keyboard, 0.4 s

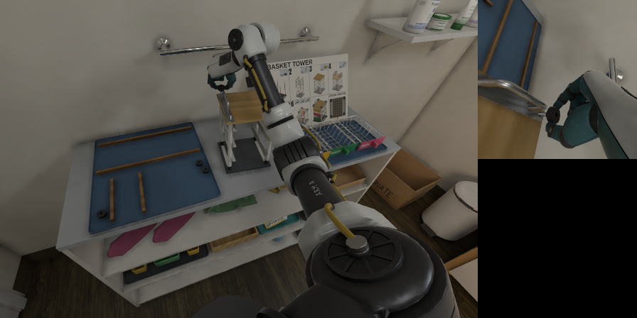R -42 360 680, -1 87 50, -100 -2 1, 10, tips 14 29 124, 15 66 125, 6 44 66, -10 42 59, -21 41 53. Base. Head -43 43. Camera 627, 3 72 70, 100 -4 0

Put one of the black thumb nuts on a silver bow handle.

> f9 x10
